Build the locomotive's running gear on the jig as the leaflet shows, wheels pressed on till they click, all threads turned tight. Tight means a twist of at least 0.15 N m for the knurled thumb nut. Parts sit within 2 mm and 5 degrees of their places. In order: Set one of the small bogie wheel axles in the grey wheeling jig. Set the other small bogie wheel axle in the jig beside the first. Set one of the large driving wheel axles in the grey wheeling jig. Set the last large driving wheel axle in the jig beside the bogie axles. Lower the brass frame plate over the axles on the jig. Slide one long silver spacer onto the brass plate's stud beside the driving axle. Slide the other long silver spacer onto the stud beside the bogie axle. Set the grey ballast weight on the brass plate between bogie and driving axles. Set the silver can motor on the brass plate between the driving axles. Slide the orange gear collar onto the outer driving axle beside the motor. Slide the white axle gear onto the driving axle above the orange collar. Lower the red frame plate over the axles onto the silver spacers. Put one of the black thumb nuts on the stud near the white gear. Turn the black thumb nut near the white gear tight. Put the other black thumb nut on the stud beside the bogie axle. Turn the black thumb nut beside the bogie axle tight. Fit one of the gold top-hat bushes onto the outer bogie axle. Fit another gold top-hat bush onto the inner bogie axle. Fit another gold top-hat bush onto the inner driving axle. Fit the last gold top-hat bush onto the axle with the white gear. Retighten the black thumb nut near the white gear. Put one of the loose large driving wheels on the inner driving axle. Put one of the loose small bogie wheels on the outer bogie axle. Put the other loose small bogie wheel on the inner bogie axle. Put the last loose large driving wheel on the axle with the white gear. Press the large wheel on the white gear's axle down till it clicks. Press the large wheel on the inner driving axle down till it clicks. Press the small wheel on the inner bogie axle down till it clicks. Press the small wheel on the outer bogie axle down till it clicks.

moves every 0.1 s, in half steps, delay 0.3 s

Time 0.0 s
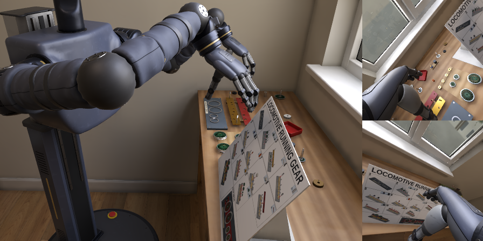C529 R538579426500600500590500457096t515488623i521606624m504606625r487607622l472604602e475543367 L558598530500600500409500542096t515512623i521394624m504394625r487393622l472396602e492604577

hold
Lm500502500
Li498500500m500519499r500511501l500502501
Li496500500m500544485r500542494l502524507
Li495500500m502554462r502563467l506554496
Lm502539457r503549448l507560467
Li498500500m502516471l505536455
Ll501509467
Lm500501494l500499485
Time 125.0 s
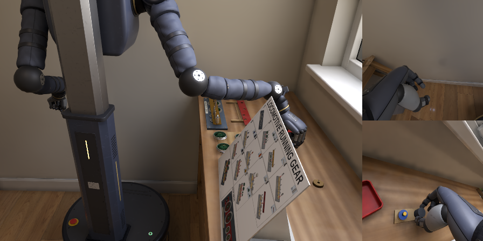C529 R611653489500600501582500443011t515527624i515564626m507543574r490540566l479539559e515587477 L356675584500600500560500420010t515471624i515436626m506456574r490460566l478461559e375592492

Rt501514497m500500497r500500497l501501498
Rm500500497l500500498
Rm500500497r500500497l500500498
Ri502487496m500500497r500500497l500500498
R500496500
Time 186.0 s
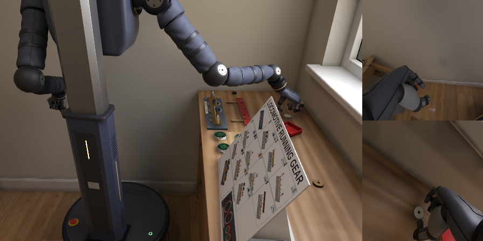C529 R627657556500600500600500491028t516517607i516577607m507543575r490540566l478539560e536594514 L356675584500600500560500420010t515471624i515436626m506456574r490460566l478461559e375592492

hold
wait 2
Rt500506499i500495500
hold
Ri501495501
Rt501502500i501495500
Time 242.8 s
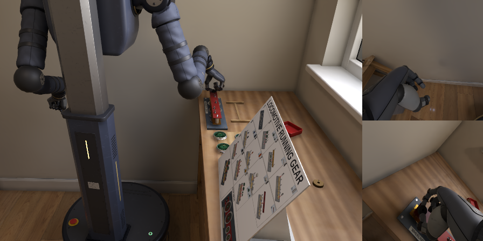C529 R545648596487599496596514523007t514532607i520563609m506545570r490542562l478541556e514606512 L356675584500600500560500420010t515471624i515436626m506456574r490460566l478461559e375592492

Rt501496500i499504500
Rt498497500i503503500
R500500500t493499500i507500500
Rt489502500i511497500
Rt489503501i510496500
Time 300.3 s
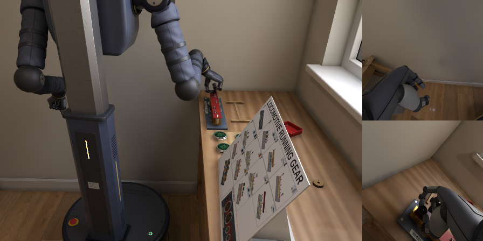C529 R545649596499600500597501523003t506534606i529560607m506545570r490541562l479540556e511606509 L356675584500600500560500420010t515471624i515436626m506456574r490460566l478461559e375592492

Rt509504497i494495497
Rt509504497i494494497
Rt508505496i494493496
Rt507505496
Rt506506496
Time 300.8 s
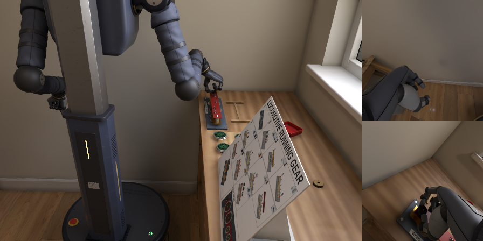C529 R545649596499600500597501523006t511533607i525563608m506545570r490541562l479540556e511606509 L356675584500600500560500420010t515471624i515436626m506456574r490460566l478461559e375592492

Rt503498499i499500499
Rt502496500i499503500
Rt501496500i500504500
Rt496498500i503503500
Rt490500500i509500500
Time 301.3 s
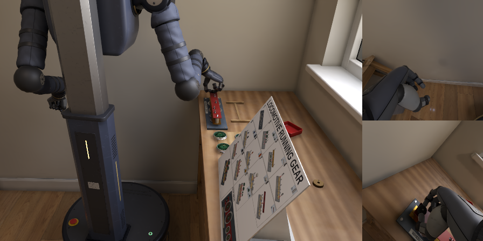C529 R545649595499600500597501523010t518530606i517565608m506545570r490541562l479540556e511606509 L356675584500600500560500420010t515471624i515436626m506456574r490460566l478461559e375592492

Rt486502500i512496500
Rt488503500i510495500
Rt495505499i504494499
Rt502508499i498492498
Rt507510498i495491497
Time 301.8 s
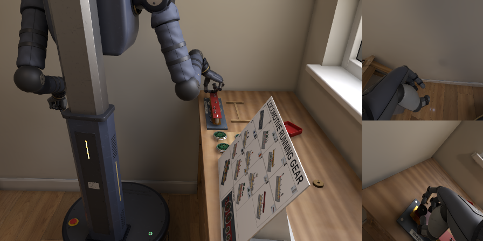C529 R545649596499600500597501523014t509528606i526567608m506545570r490541562l479540556e511606509 L356675584500600500560500420010t515471624i515436626m506456574r490460566l478461559e375592492

Rt507507499i495493498
hold
R500502500t507504498
Rt508504497i495495496
Rt508504497i494495496
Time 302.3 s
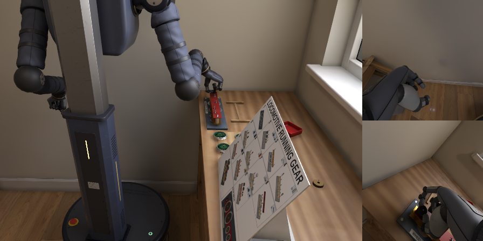C529 R545649596499600500597501523003t506534606i529560608m506545570r490541562l479540556e511606509 L356675584500600500560500420010t515471624i515436626m506456574r490460566l478461559e375592492

Rt509504497i494495496
Rt509504497i495493496
Rt508505497i495492496
Rt507505497
Rt504498499i498499499
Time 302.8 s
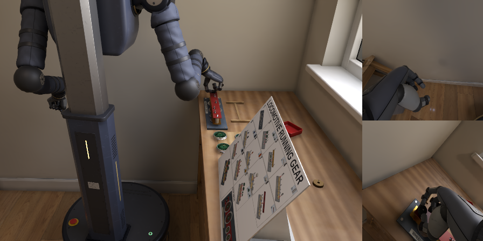C529 R545649596500600500597500523006t511533606i523564609m506545570r490541562l479540556e511606509 L356675584500600500560500420010t515471624i515436626m506456574r490460566l478461559e375592492

Rt503497499i500502499
Rt502496500i500504500
Rt498497500i501503500
Rt492499500i506501500
Rt487502500i511498500
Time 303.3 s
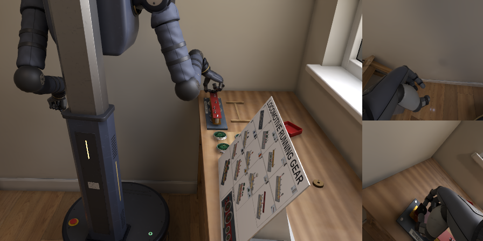C529 R545649596499600500597501523011t519529606i517566608m506545570r490541562l479540556e511606509 L356675584500600500560500420010t515471624i515436626m506456574r490460566l478461559e375592492

Rt487503500i512495500
Rt493504500i507494500
Rt500507500i501493499
Rt505509498i496491497
Rt506509498i495492497
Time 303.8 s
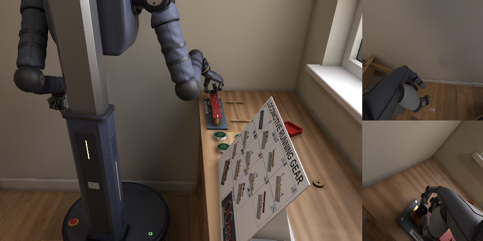C529 R545649596499600500597501523012t506528606i529566608m506545570r490541562l479540556e511606509 L356675584500600500560500420010t515471624i515436626m506456574r490460566l478461559e375592492

Rt506505499
Rt506505498i495495497
Rt506504498
Rt507504498i495495497
Rt507504497i495495496
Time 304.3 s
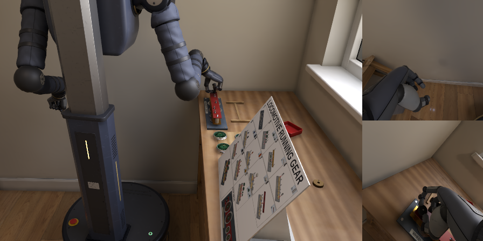C529 R545649596499600500597501523003t507534606i529560608m506545570r490541562l479540556e511606509 L356675584500600500560500420010t515471624i515436626m506456574r490460566l478461559e375592492

Rt508504497i495494497
Ri495493496
Rt506504497i496493496
Rt505505497
Rt501497499i499501499
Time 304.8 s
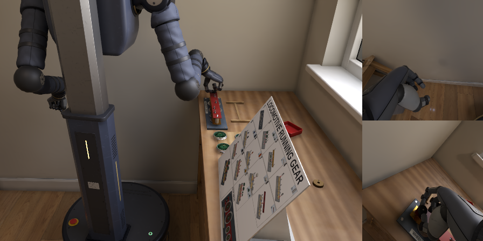C529 R545649596500600500597501523006t511533607i524564608m506545570r490541562l479540556e511606509 L356675584500600500560500420010t515471624i515436626m506456574r490460566l478461559e375592492

Rt501495499i501504499
Rt499496500i502504500
Rt496498500i504502500
Rt492501500i507498500
Rt491502500i509496500
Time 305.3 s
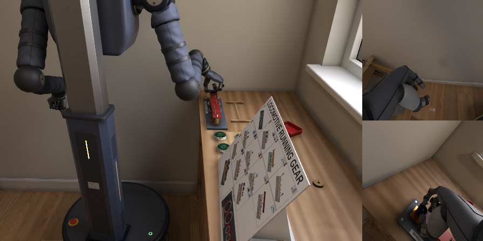C529 R545649596499600500597501523011t514529606i521566608m506545570r490541562l479540556e511606509 L356675584500600500560500420010t515471624i515436626m506456574r490460566l478461559e375592492

Rt493503500i505496500
Rt499505500i501495499
Rt504508499i497492498
Rt506510498i495491497
Rt506506499
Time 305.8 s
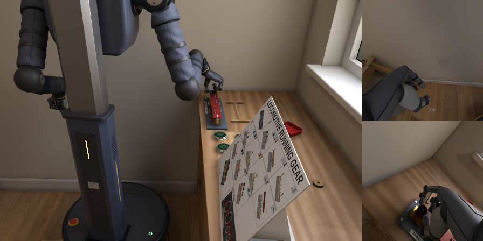C529 R545649596499600500597501523010t504529606i531565608m506545570r490541562l479540556e511606509 L356675584500600500560500420010t515471624i515436626m506456574r490460566l478461559e375592492

hold
Ri496494497
hold
Rt506504498
Ri495494497
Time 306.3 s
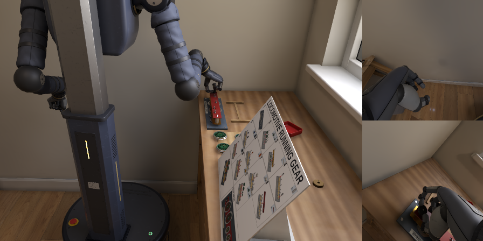C529 R545649596499600500597501523003t506535606i529560608m506545570r490541562l479540556e511606509 L356675584500600500560500420010t515471624i515436626m506456574r490460566l478461559e375592492

hold
Ri496494497
Rt506505498
R500502498500500500500t504505497
Rt502500499i500498498
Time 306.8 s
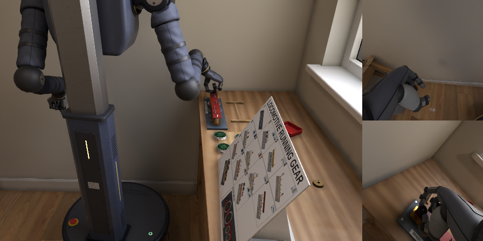C529 R545649596500600500597500523004t507534606i527562608m506545570r490541562l479540556e511606509 L356675584500600500560500420010t515471624i515436626m506456574r490460566l478461559e375592492

R500502500t499496499i502503499
R500502500t499495500i502504500
Rt501496500i499505500
Rt506497500i494504500
Rt509498500i491503500
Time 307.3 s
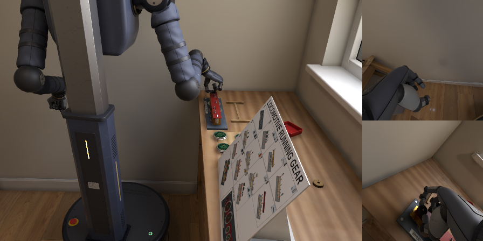C529 R545649596500600500597500523007t507531606i528563607m506545570r490541562l479540556e511606509 L356675584500600500560500420010t515471624i515436626m506456574r490460566l478461559e375592492

Rt509498500i492502500
Rt499500500i500501500m500500501
Rt501498500i497501500m500499504r500500502l500500502
Rt501498501m500499504r500499503l500499503
Rt503497501i498501500m500499503r500499503
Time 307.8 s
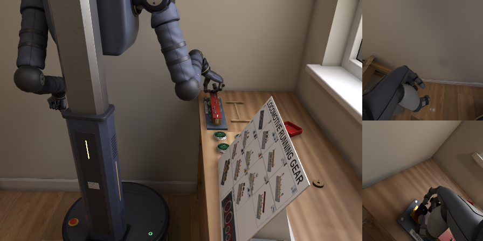C529 R545649596500600500597500523015t516527606i519569608m506545570r490541562l479540556e511606509 L356675584500600500560500420010t515471624i515436626m506456574r490460566l478461559e375592492

R500498500500500498500i499501500
R502496500500498498500
R502498500500484500500
R502498499500468500500
R500500498500460500500
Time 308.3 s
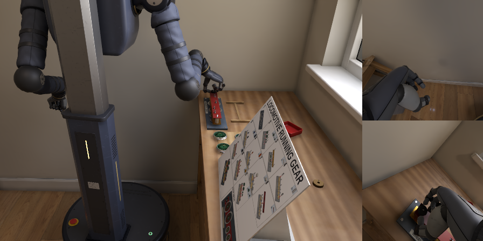C529 R545649596500600500597500523018t517524607i517570608m506543574r490540566l478539559e511606509 L356675584500600500560500420010t515471624i515436626m506456574r490460566l478461559e375592492

R500500500500462500500
R500500500500478500500
hold
hold
Rt500505499i500496500
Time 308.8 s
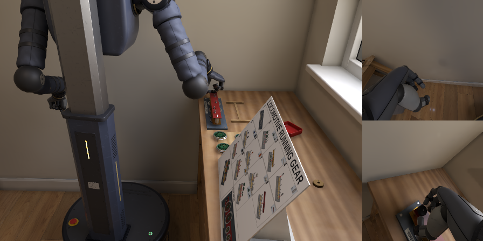C529 R545649596500600500587500550018t517524607i517570608m506543574r490540566l478539559e518601503 L356675584500600500560500420010t515471624i515436626m506456574r490460566l478461559e375592492

R498498500i500495500
Ri501495500e507496498
Ri501495500
Ri500501500
Ri500497498
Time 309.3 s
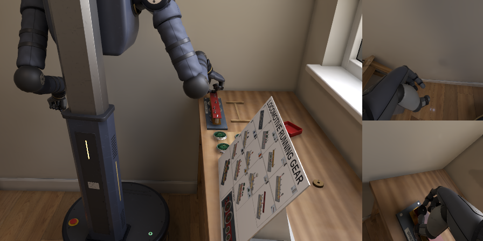C529 R545649596500600500586500550012t517528606i517567608m506543574r490540566l478539559e519601502 L356675584500600500560500420010t515471624i515436626m506456574r490460566l478461559e375592492

Rt501508497i502490495m500500497r500501498l501500498
Rt502514494i503484492r500500497
Rm500500497r500500497l501501497
R500502500500502500500t502516493i503483492m500500497r500500497
R500502500500514500500t502517492m500500497r500500497l500500498
R500502500500528500500t502518492i503482491m500500497r500500497l500500498
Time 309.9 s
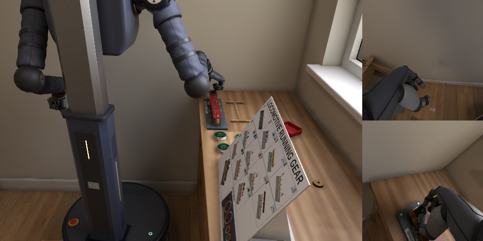C529 R545649596500600500586500550010t517529606i518564607m506543572r490540564l479539558e520600502 L356675584500600500560500420010t515471624i515436626m506456574r490460566l478461559e375592492

R498502501500536500500t501519491i501482490m500500497r500500497l500500498
R498504500500538500500
R498504500500538500500t505519490m500500497r500501497l500501498
R498504500500536500500
R500504500500536502500
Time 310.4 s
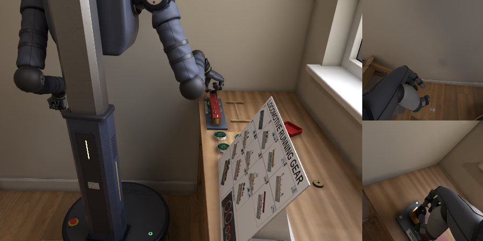C529 R545648596501600500594499535009t515529607i518564608m506544567r490540560l479540554e514604506 L356675584500600500560500420010t515471624i515436626m506456574r490460566l478461559e375592492

R500502500500536502500i500482489m500501498r500501499l500501499e477516536
R498502500500524500500
hold
Rt508518490r499501499
hold
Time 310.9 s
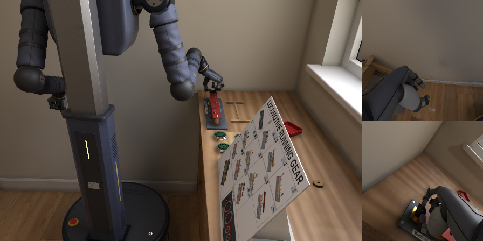C529 R545648596500600501600500502008t513530606i521563608m506544564r490541557l478541552e506609515 L356675584500600500560500420010t515471624i515436626m506456574r490460566l478461559e375592492

hold
hold
R502504500t505512494i501489494
Rt501502499i500498499
Rt500499500i500501500
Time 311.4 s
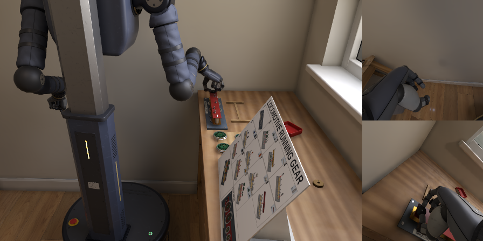C529 R545648596501600501600500498009t514530607i519563608m506545563r490542556l478542551e505610516 L356675584500600500560500420010t515471624i515436626m506456574r490460566l478461559e375592492

R502504500498496500500t500497500i500503500
R502504500498470500500t500495500i500504500
R502502500500442500500t500493501i500506500m500500502r500499501l500499501
R502498500500430500500t501496500i499504500m500499506r501497503l500500503
R502498500500432500500t502499500i498502500r500499506l501498505e568452438
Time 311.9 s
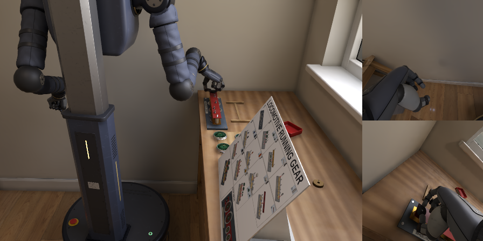C529 R545648596501600500600499500010t514529606i519564608m506545563r489542556l478542551e506610516 L356675584500600500560500420010t515471624i515436626m506456574r490460566l478461559e375592492

R500498500502456500500m500500506r500499505l501499503
Rm500500506l501498503
Rt501500500r500500502l501499503
Rr500500502
R500500500t501504500i500496500m500500501r500500503l500500502
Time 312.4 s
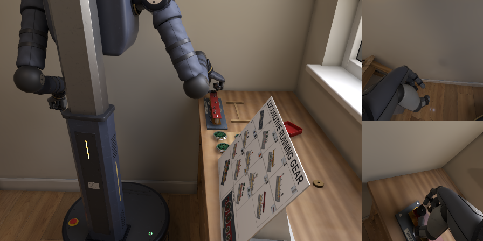C529 R545649596501600500587499550018t516524607i517570608m506544569r490540561l478540556e519601502 L356675584500600500560500420010t515471624i515436626m506456574r490460566l478461559e375592492

Rt501505500i501495500
R498500500i501495500l500500501
Rt500503500i500495500
Ri500495500
Rt500498500i500499500
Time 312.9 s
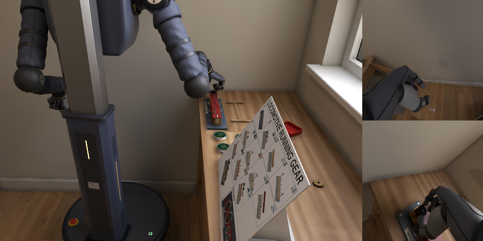C529 R545649596500600501586499551013t517527607i517567608m506543574r490540565l479539559e519600502 L356675584500600500560500420010t515471624i515436626m506456574r490460566l478461559e375592492

Rt500504497i501493496m500500499r500501499l500500499
Rt501513494i503487492m500500497r500500497l501500497
Rt502518492i504483490r500500497
Rt501515493i503484491m500500497r500500497l501501497
R500500500498502500500t501512495i503487493m500500497r500500497l501501497
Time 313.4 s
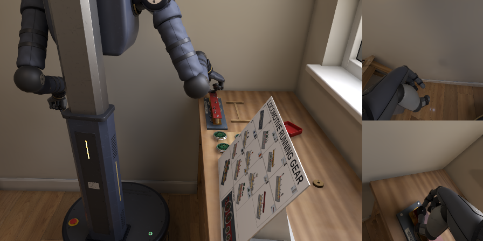C529 R545649596500600501586499551009t517529606i518563608m506543573r490540565l479539559e519600502 L356675584500600500560500420010t515471624i515436626m506456574r490460566l478461559e375592492

R500500500500516500500t501514493i503485491m500500497r500500497
R498502500500530500500t502515492i504483490m500500497r500500497l500500498
R498502500500536500500t502516491i504482489m500500497r500501497l500500498
R498502500500536500500m500500497l500500498
R498502500500538500500m500500497r500501498l500501498
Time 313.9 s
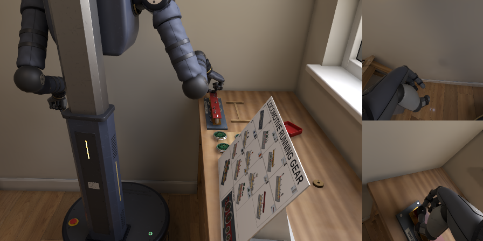C529 R545649596500600500590500544009t517529606i518563608m506544568r490540560l479540554e518601503 L356675584500600500560500420010t515471624i515436626m506456574r490460566l478461559e375592492

R498502500500538500500
R498502500500536500500m500501498r500501499l500501499e475516535
R499502498500534500500
R500502498500522500500
Rr499501499l500501500
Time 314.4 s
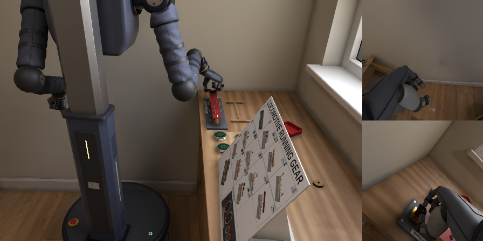C529 R544649596500600501599500511009t515530606i518564608m506544564r490541557l479541551e508608511 L356675584500600500560500420010t515471624i515436626m506456574r490460566l478461559e375592492

hold
R500502500498502501500
hold
hold
Rt504513495i503486493
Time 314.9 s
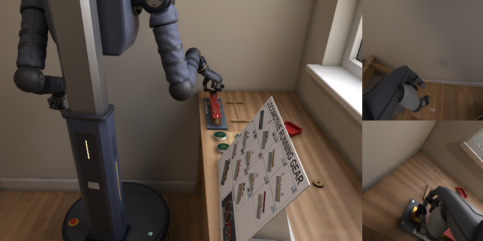C529 R544649596500600501600500499009t515530606i518564608m506545563r490542556l478542551e505610516 L356675584500600500560500420010t515471624i515436626m506456574r490460566l478461559e375592492

R500502498t502504498i501495498
Rt500499500i500501500
R502502500500496500500t499498500i499502500
R502502500500470500500t499496500i499504500
R502502500502442499500t499495500i499504500
R502500500502430499500t501496500i499504500m500499505r500500503l501498503e564458429
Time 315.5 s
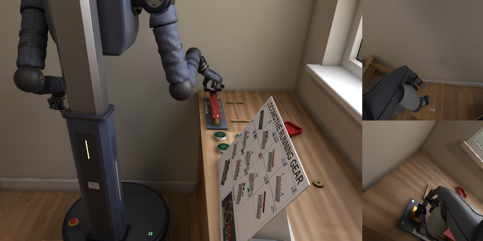C529 R544649596500600500600500499010t515529606i518564608m506545563r490542556l478542551e505610516 L356675584500600500560500420010t515471624i515436626m506456574r490460566l478461559e375592492

R502498500500432500500t502498500m500498507r500499504l500499503
R500496502500456500500m500499507r500498507l500498505
R500498502m500500506r500500504l500499503
Rt501500500r500500503
Rm500501503r500500502l501500502
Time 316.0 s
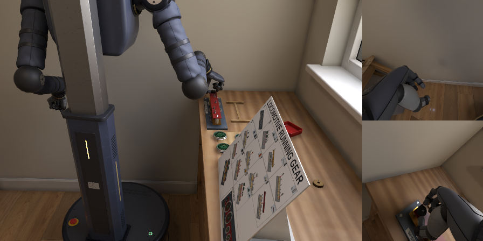C529 R545649595501600499588500548018t515524606i517570608m506543569r490542559l478541554e517602503 L356675584500600500560500420010t515471624i515436626m506456574r490460566l478461559e375592492

Rt501504500i501495500r500499503l501499503
Rt501505500
R498500500i501494500
Ri500494500
Rt500502500i500494500
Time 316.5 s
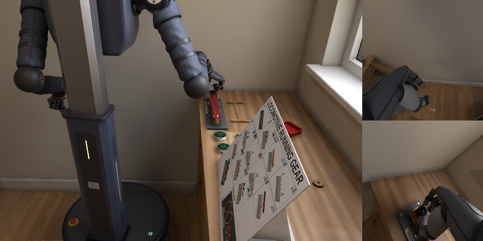C529 R545649596501600500586500551015t517525606i517567608m506544574r490540565l479539559e519601502 L356675584500600500560500420010t515471624i515436626m506456574r490460566l478461559e375592492

Rt500501499i501496498
Rt501508496i502490494m500500497r500500498l500501498
Rt501516492i503484489r500500497l501500497
Rt502517491i504483489m500500497r500500497l501501497
Rt501520490i501480488m500500497r500500497l501501497
R500500502500502502500m500500497r500500497
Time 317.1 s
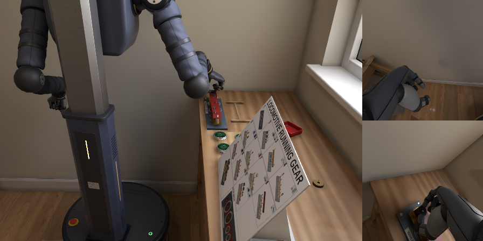C529 R545649596500600500586500550010t517528606i518562608m506544573r490540565l478539559e519601502 L356675584500600500560500420010t515471624i515436626m506456574r490460566l478461559e375592492

R500500498500514502500t505519490m500500497r500500497l500500498
R499500498500528500500m500500497r500501497l500500498
R498500500500536498500
R498500500500538500500m500500497r500501497l500501498
R499500498500538500500
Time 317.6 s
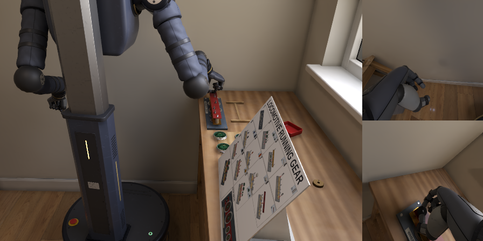C529 R545649596500600500588500547008t515530607i519563609m506544568r490540560l479540554e518601503 L356675584500600500560500420010t515471624i515436626m506456574r490460566l478461559e375592492

R499500498500538500500
R499500498500538500500t508519489m500501498r500501499l500501499
R499500498500536500500e478514534
R499500498500522500500
hold
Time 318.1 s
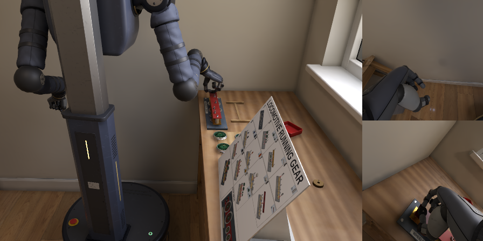C529 R545649596500600501599500515008t513530607i519562609m507544564r490541557l478541552e508608511 L356675584500600500560500420010t515471624i515436626m506456574r490460566l478461559e375592492

hold
R499500498498502500500t508517491i502481489r500501500
Rt504508497i501491496
Rt499500500i499500500r500499500
R500502498t499498500i499502500r500499500
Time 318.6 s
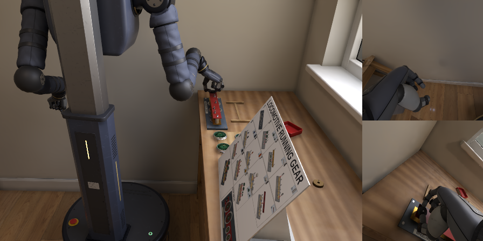C529 R544649596500600501600500499009t513530607i519563609m507545563r490542556l478542551e505610516 L356675584500600500560500420010t515471624i515436626m506456574r490460566l478461559e375592492

Rt499496501i499503500
Rt499495501i499504500
R500500500t501494500i499507499m500499504r500499502l500499501
Rt503497499i499505499m500498507r500499506l501498505
Ri499502499m500498507r500499506l500499504
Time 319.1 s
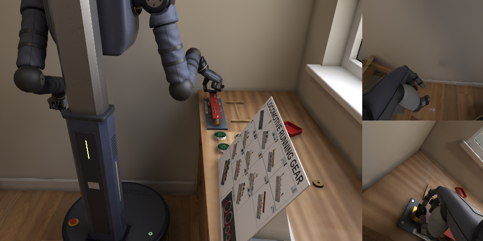C529 R544649595500600500600500498012t513528607i519565609m507545563r490542556l478542551e505610516 L356675584500600500560500420010t515471624i515436626m506456574r490460566l478461559e375592492

Rt503501499m500500506r500499503l500499503
Rm500501504r500500502l500500502
Rm500501503r500500502
Rl501500502
R500500500500478500500r500500502
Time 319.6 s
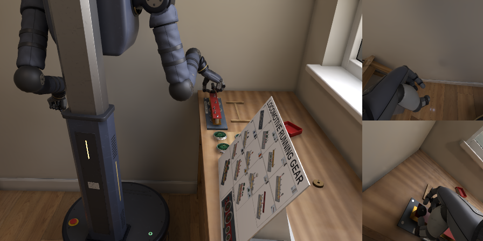C529 R544649595500600500600500498018t516523607i517570608m507543571r490540562l478540555e505610516 L356675584500600500560500420010t515471624i515436626m506456574r490460566l478461559e375592492

R502500500500448500500r500500502l500500502
R502498500500432500500
R502498500502428500500e567452434
R500500500502448500500l501499501
hold
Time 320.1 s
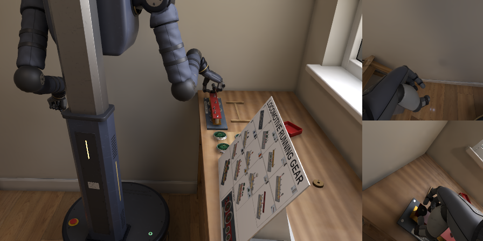C529 R545649595500600500599500516018t517524606i517570608m507544574r490540565l479540558e509608511 L356675584500600500560499420010t515471624i515436626m506456574r490460566l478461559e375592492

hold
R500498502500500500500
hold
hold
hold
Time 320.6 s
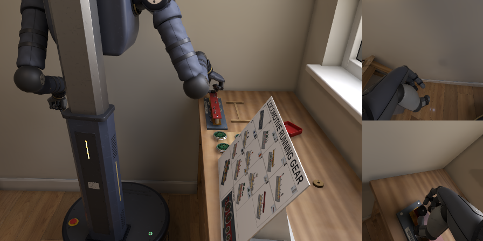C529 R545649595500600500586500551018t517524606i517570608m507544574r490540566l479539560e519601501 L356675584500600500560500420010t515471624i515436626m506456574r490460566l478461559e375592492

Rt501505500i500495500
hold
Ri500495500
Rt500499500i501495500
Rt499497500i500497500
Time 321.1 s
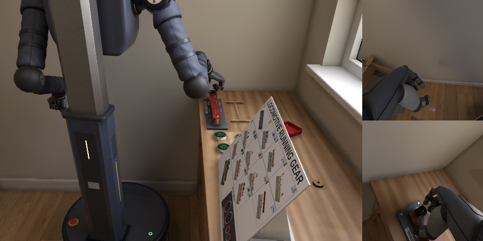C529 R545649596500600500586500551016t517525606i517569608m507544574r491540566l479539560e519601502 L356675584500600500560500420010t515471624i515436626m506456574r490460566l478461559e375592492

Rt500503498i501495497l500500499
Rt501511496i502489494m500500497r500500497l500500498
Rt502518492i504484490l500500497
Rm500500497r500500497
Rt501519491i500481489m500500497r499500497l501501497
Rt502519491i493485492m500500497
